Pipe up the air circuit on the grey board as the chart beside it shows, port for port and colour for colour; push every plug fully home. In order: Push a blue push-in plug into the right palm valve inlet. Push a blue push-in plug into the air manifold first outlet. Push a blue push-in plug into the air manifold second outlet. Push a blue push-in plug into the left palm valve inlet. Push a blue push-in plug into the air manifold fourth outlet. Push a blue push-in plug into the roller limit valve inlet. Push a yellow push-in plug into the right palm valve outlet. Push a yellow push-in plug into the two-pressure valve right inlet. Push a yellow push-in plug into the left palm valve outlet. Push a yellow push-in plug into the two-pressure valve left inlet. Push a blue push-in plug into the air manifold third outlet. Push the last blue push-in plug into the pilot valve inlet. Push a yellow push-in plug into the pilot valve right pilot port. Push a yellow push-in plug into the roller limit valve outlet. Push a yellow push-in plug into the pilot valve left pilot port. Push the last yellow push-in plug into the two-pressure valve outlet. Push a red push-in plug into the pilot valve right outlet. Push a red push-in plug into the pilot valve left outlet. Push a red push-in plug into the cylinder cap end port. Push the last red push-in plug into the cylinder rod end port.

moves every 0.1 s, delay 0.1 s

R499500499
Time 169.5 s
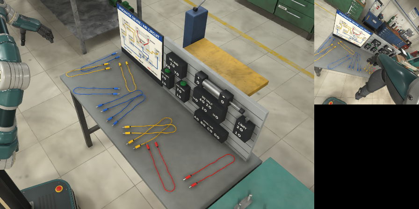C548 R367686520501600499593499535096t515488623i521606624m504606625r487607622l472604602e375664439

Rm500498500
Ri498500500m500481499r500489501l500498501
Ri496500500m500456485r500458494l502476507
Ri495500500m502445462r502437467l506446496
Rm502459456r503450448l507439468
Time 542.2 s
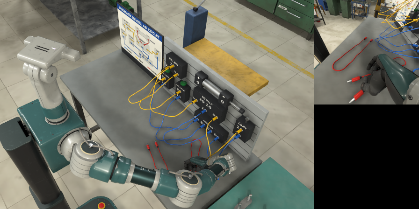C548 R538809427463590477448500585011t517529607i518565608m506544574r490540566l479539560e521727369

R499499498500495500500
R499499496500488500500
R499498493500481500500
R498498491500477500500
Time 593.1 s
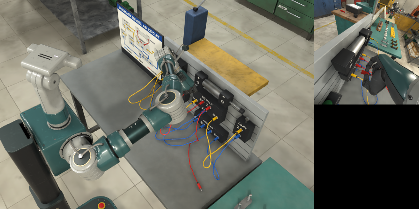C548 R537742501522594527563508422000t517536607i520556609m506545563r490543556l478542550e510689427

hold
hold
hold
hold
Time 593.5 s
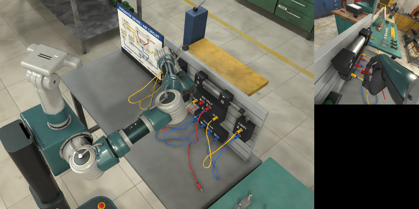C548 R537742502522594527563508422000t517536607i520556609m506545563r490543556l478542550e510689427

hold
hold
hold
Rt503510494
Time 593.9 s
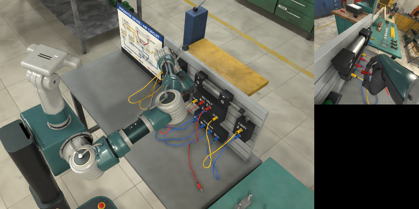C548 R537742501522594527563508422000t517536607i520556609m506545563r490543556l478542550e510689427

hold
hold
hold
R503497504500501501500
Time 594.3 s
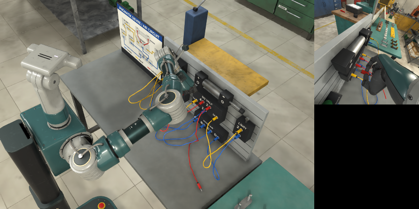C548 R537742501522594527563508422000t518536606i520556609m506545563r490543556l478542550e510689427

R507495507499503501500
R509495508499504501500
R508496508499503501500
R506497506
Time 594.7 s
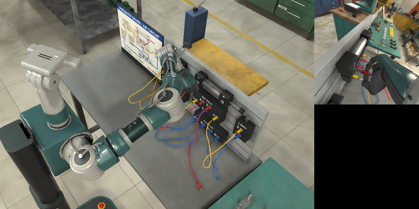C548 R540740504522594525560508420000t518536606i520556609m506545563r490543556l478542550e508689430

R503499503
R501499501
hold
R499499500
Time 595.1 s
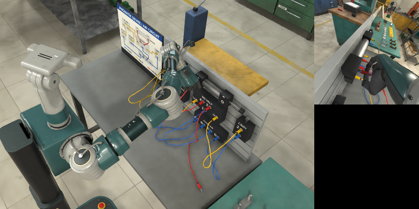C548 R542740505521594525559508420000t518536606i520556609m506545563r490543556l478542550e507690432

hold
hold
Rt502511494
Rt503514492i501487492
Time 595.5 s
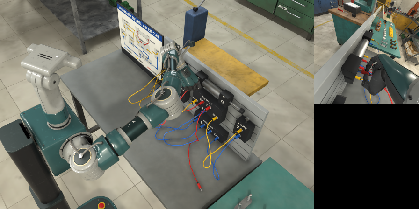C548 R542740505522594525559508420000t518536606i520556609m506545563r490543556l478542550e507690432

R499498501t502513493i500488493
R499498502
R500498502t503516491i501486491
R500499504t503518489i497482486
